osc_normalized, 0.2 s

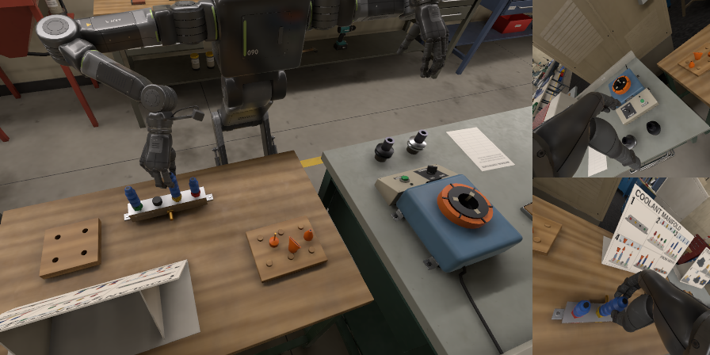R 358 -372 978, 2 3 -100, 90 -43 0, 19, tips 16 28 124, 24 63 125, 6 62 125, -10 43 56, -22 42 51. L 333 350 1224, 0 0 -100, -100 0 0, 96, tips 15 12 123, 21 -106 124, 4 -106 125, -13 -107 122, -28 -104 102. Base. Camera 917 -317 1640, -57 25 -78, 33 94 6

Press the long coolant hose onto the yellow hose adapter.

[0.000, -0.003, -0.011, 0.000, 0.000, 0.000, 0.93, 0.000, 0.045, -0.025, -0.006, -0.019, -0.013, 0.000, -0.019, -0.013, 0.000, 0.000, 0.000, 0.000, 0.000, 0.000, 0.000, 0.000, 0.000, 0.000, 0.000, 0.000, -1.00, 0.000, 0.000, 0.000, 0.000, 0.000, 0.000, 0.000, 0.000, 0.000, 0.000, 0.000, 0.000, 0.000, 0.000, 0.000, 0.000, 0.000, 0.000]
